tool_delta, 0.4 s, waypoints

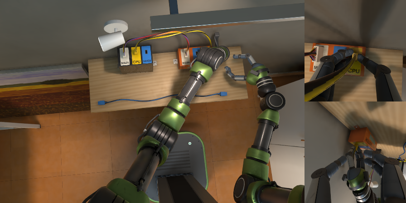R 347 979 296, -65 50 57, -46 33 -82, 41, tips 0 -29 146, 12 28 146, -12 29 147. L 255 1023 368, -10 89 44, 99 7 9, 6, tips 0 11 144, 12 -12 146, -12 -12 146. Base. Camera 1952, 0 99 13, 100 0 0

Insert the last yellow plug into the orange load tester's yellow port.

R500500500500500500499t500500500i500500501m500499500 L492501512501500500494t500473485i500526486m500524488 B500500500
